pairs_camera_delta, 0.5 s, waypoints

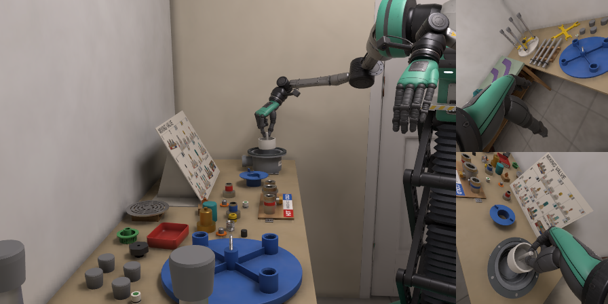R 161 -75 1832, 2 98 21, -86 13 -49, 0, tips 15 36 124, 16 59 125, 6 45 62, -10 43 56, -22 42 51. L 389 -65 959, 2 97 23, 58 -20 79, 96, tips 15 12 123, 21 -106 124, 4 -106 125, -13 -107 122, -28 -104 102. Base. Camera 508, -2 -97 -23

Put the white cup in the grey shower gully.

R: position x=+1 y=+2 z=+9 rotation rx=+0.5 ry=+0.4 rz=-0.1 grip=-1 thumb thumb_x=+0 thumb_y=+8 thumb_z=-2 index index_x=+1 index_y=-8 index_z=-3 middle middle_x=+0 middle_y=+0 middle_z=+0 ring ring_x=+0 ring_y=+0 ring_z=+0 little little_x=+1 little_y=+0 little_z=+0 | L: position x=+0 y=+0 z=+0 | base forward=+0 left=+0 turn_left=+0.0
